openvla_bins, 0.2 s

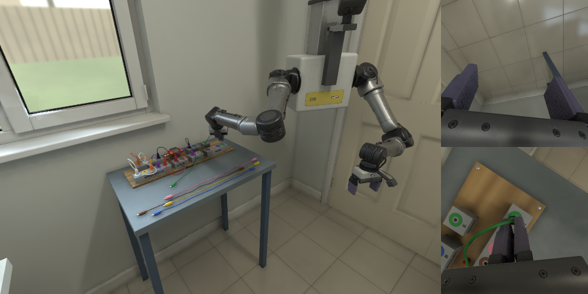R 4 -57 1224, 19 54 82, 97 1 -23, 5. L 618 181 955, 5 90 43, -99 11 -12, 94. Base. Camera 1371, -5 -90 -43

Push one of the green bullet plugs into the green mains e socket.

128 132 130 128 128 128 0 128 128 128 128 128 128 255 128 128 128
